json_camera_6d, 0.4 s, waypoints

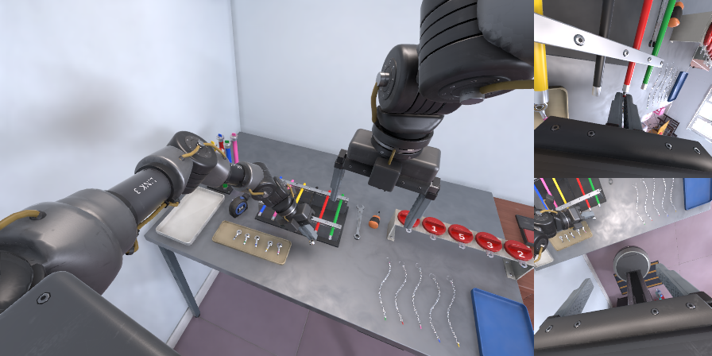R 171 45 431, 0 74 68, 88 33 -35, 110. L 145 187 849, 61 70 36, 70 -27 -66, 5. Camera 795, 0 -73 -68
{"right": {"position": [0.171, 0.045, 0.431], "rotation": [0.482, -0.594, 0.644, 0.876, 0.327, -0.355], "gripper": 0.110}, "left": {"position": [0.145, 0.187, 0.849], "rotation": [0.368, -0.657, 0.659, 0.700, -0.271, -0.661], "gripper": 0.005}}

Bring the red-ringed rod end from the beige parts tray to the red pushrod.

{"right": {"position": [0.171, 0.045, 0.431], "rotation": [0.482, -0.594, 0.644, 0.876, 0.327, -0.354], "gripper": 0.110}, "left": {"position": [0.148, 0.187, 0.848], "rotation": [0.374, -0.658, 0.654, 0.797, -0.132, -0.589], "gripper": 0.000}}
